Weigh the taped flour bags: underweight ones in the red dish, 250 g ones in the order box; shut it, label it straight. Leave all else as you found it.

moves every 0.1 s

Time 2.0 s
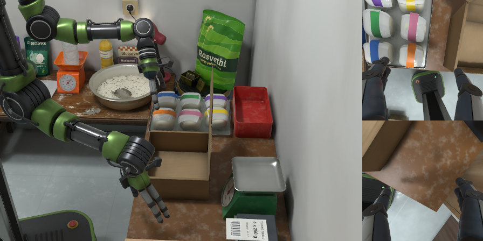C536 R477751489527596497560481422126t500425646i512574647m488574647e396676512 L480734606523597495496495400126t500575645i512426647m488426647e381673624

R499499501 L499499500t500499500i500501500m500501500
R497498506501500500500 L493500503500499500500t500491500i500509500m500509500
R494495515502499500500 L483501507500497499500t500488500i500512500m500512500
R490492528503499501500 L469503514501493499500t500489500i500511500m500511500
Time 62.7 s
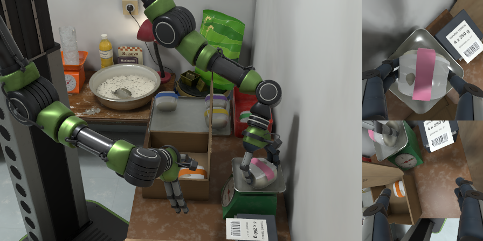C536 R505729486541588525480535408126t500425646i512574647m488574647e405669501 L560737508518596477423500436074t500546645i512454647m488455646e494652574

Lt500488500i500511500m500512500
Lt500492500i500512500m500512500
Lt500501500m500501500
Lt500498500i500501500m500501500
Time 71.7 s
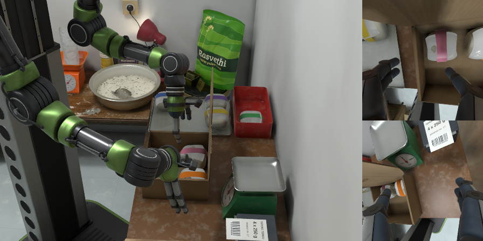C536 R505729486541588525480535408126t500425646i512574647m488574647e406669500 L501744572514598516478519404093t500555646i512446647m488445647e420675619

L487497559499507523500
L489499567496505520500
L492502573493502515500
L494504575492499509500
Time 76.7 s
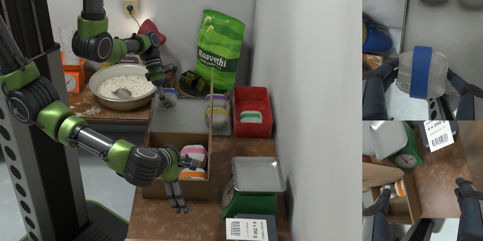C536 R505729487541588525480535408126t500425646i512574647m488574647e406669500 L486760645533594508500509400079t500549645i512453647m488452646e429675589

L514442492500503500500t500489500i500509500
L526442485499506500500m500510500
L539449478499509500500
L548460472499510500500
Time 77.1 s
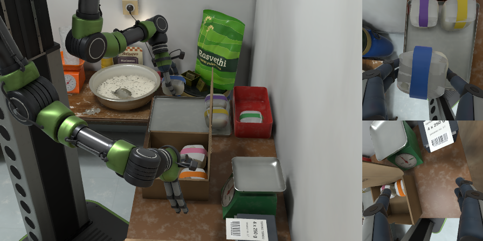C536 R505729486541588525480535408126t500425646i512574647m488574647e406669500 L495743640532594506494509401078t500548645i512454647m488452647e425674588

L554468469499511500500
L558472468499512500500
L559474468498512500500
L560475467498512500500
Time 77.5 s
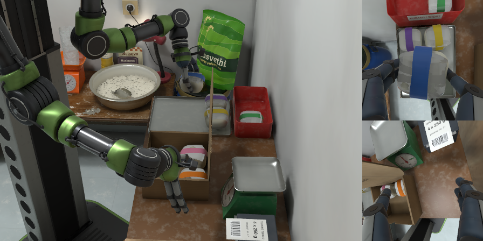C536 R505729487541588525480535408126t500425646i512574647m488574647e406669500 L513734630532595502481508402077t500548645i512454647m488452647e425676598

L559475466498512500500
L559475466498512499500
L558474465499512499500
L557474464499512499500
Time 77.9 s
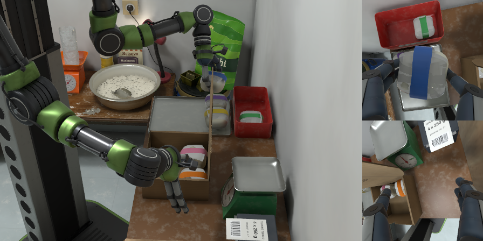C536 R505729487541588525480535408126t500425646i512574647m488574647e406669500 L533726619532595496469507405077t500548645i512454647m488453647e437677607

L554474460499512499500
L549475455499513500500
L542479448499514500500
L534482441500514500500
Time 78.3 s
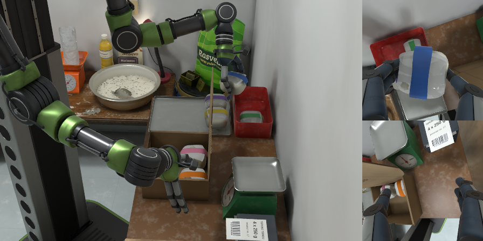C536 R505729487541588525480535408126t500425646i512574647m488574647e406669500 L549720604530595491455506411077t500548645i512454647m488453647e453676611

L524487435500514500500
L514491431500514501500
L507494429500514501500
L503496429500514501500
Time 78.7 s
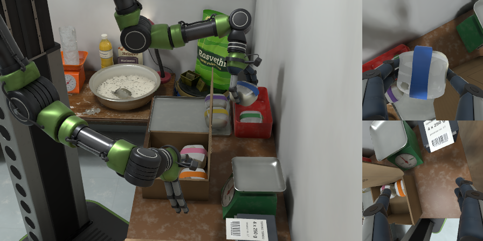C536 R505729487541588525480535408126t500425646i512574647m488574647e406669500 L554717582528595488442506419077t500548645i512454647m488453647e462674608

L502497428499514501500
L501498428499514502500
L501498428499514502500
L501500428500514502500
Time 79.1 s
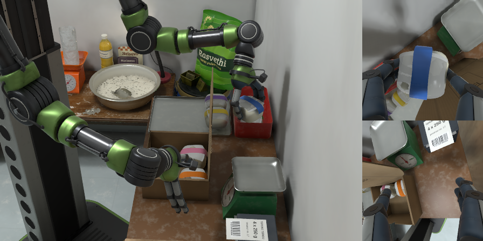C536 R505729487541588525480535408126t500425646i512574647m488574647e406669501 L556717559523596484430505429077t500548645i512454647m488453647e470672602

L501501428499514501500
L501503428499513501500
L501505429498513501500
L501507430498513501500
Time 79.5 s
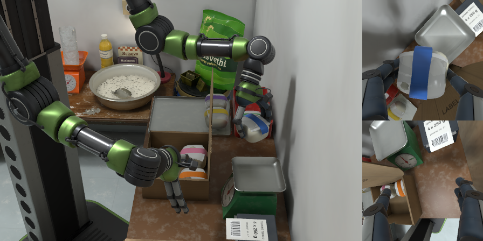C536 R505729487541588525480535408126t500425646i512574647m488574647e406669501 L557719536519596480420503440077t500548645i512454647m488453647e479667593

L501513435497512501500
L502521442497511501500
L501529456498508501500
L500534471498505501500
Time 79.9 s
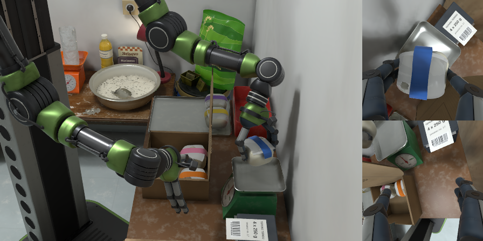C536 R505729486541588525480535408126t500425646i512574647m488574647e405669501 L558727517515596476414501450077t500548645i512454647m488453647e488659582

L499535485499503500500
L499532494
L499523499
L498512501
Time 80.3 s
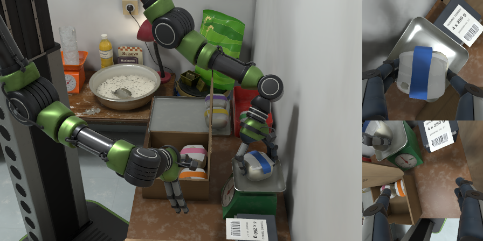C536 R505729487541588525480535408126t500425646i512574647m488574647e405669501 L558737514514596475413500451077t500548645i512454647m488453647e493654578

L498504501
hold
hold
hold
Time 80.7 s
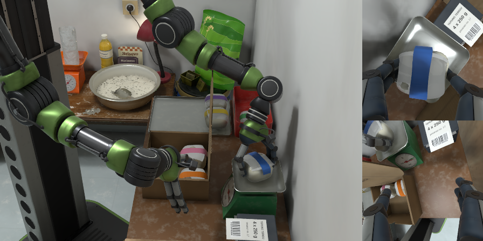C536 R505729487541588525480535408126t500425646i512574647m488574647e405669501 L558737514515596475413501451077t500548645i512454647m488453647e494654577

L499500501
Lt500493500i500505500m500506500
Lt500503501i500496501m500497501
Lt500512501i500487500m500488500
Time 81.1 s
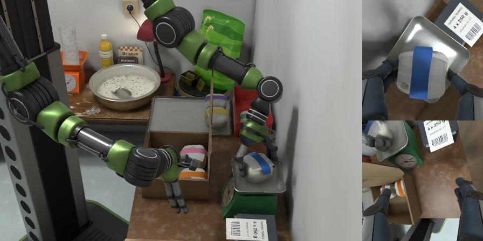C536 R505729486541588525480535408126t500425646i512574647m488574647e405669501 L558738514515596475413501451082t500551646i512451647m488451647e494654577

Lt500513500i500486500m500487500
Lt500512499i500488499m500489499
Li500495499m500495499
Lt500502500
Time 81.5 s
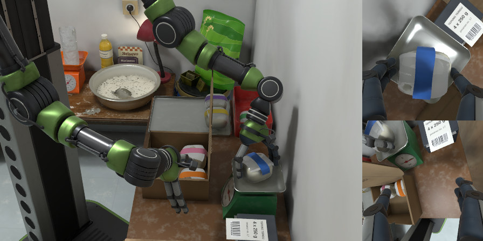C536 R505729486541588525480535408126t500425646i512574647m488574647e405669501 L558738515515596475413501451107t500563645i512439647m488439647e494653577

hold
hold
Lt500499500
hold
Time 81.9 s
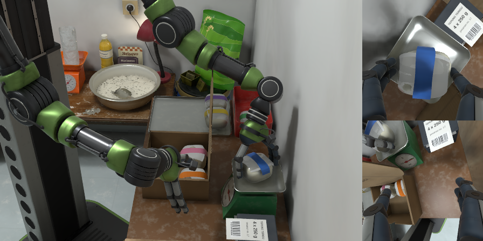C536 R505729487541588525480535408126t500425646i512574647m488574647e405669501 L558738515515596475413501451106t500562646i512439647m488439646e494653577

L498498500
hold
hold
hold
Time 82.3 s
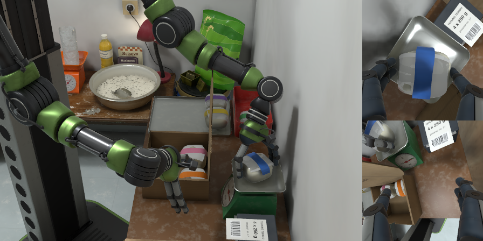C536 R505729487541588525480535408126t500425646i512574647m488574647e405669501 L558738514515596475413501451106t500562645i512439647m488439646e494654577

L498498501t500494500i500506500m500507500
Lt500488500i500512500m500513500
Lt500488500i500512500m500513500
Lt500488500i500512500m500513500
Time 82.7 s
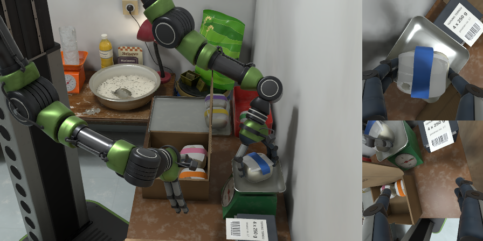C536 R505729486541588525480535408126t500425646i512574647m488574647e405669501 L558737514515596475413501451085t500552645i512450646m488450646e494654577

Lt500488500i500512500m500513500
Lt500499500i500512500m500513500
Lt500501500i500512500m500501500
Lt500497500i500501500m500501500
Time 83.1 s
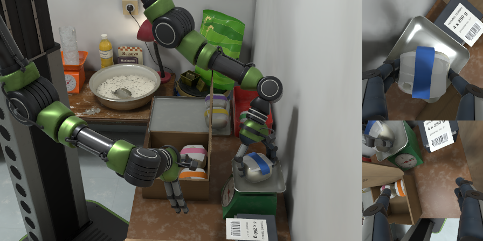C536 R505729487541588525480535408126t500425646i512574647m488574647e405669501 L558737515515596475413501451082t500553645i512455647m488454647e494654578

Lt500490500i500502500m500503500
Lt500486500i500506500m500507500
L498495500t500486500i500508500m500509500
L498485501
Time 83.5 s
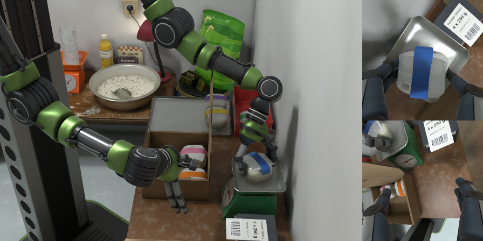C536 R505729486541588525480535408126t500425646i512574647m488574647e405669501 L558737514515596475413501451077t500548645i512454647m488453647e494654578

L498471505500499499500i500509500m500509500
L498456514500498499500m500510500
L496449527500496499500t500490500
L494454544500493499500
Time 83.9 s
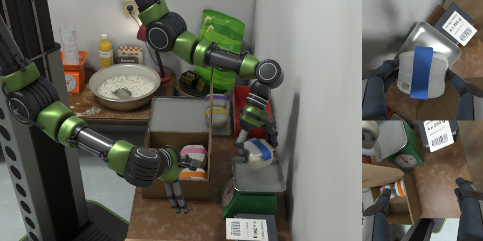C536 R505729486541588525480535408126t500425646i512574647m488574647e405669501 L557724519516596475414502449076t500547645i512454647m488454647e488660582

L493466558499491499500
L493478567499490499500t500490500
L494485571498489499500
L495489572498488499500
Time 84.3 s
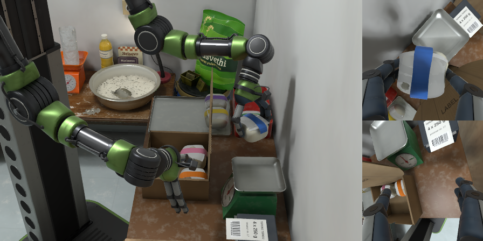C536 R505729487541588525480535408126t500425646i512574647m488574647e405669501 L556717540520595476421502439075t500546645i512454647m488454647e478668593

L495490573498488498500
L494491573498488498500
L494492573499487497500
L494493573499486497500
